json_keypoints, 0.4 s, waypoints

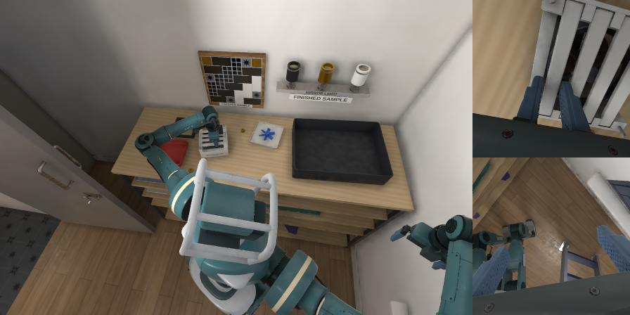R 362 -441 283, 0 0 -100, 0 -100 0, 110. L 363 438 92, -1 0 -100, 69 72 0, 23. Base. Camera -67 -175 1055, 37 41 -84, 66 -75 -7
{"right": {"points": [361.6, -441.2, 403.0, 361.7, -376.3, 283.0, 361.5, -506.3, 283.0]}, "left": {"points": [363.4, 438.3, 212.3, 377.5, 453.9, 92.3, 347.9, 422.9, 92.4]}, "base": [0.0, 0.0, 0.000]}

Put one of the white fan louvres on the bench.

{"right": {"points": [361.4, -441.2, 402.2, 361.5, -376.3, 282.2, 361.4, -506.3, 282.3]}, "left": {"points": [364.0, 438.7, 205.4, 370.1, 446.1, 85.3, 356.3, 431.6, 85.4]}, "base": [-0.1, 0.2, 0.000]}
